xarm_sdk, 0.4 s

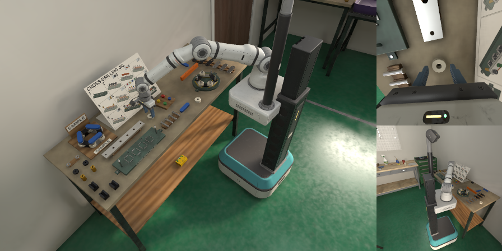R 454 592 41, 1 0 -100, 100 2 1, 54. Base. Camera -546 1135 1136, 51 -43 -75, -71 -70 -8
arm.set_servo_cartesian([453.9, 592.1, 41.2, 179.6, -0.1, 91.2])
arm.set_gripper_position(419)
base.move(0.0, 0.0, 0.0)

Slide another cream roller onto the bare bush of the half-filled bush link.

arm.set_servo_cartesian([453.0, 591.8, 16.9, 179.6, -0.1, 91.2])
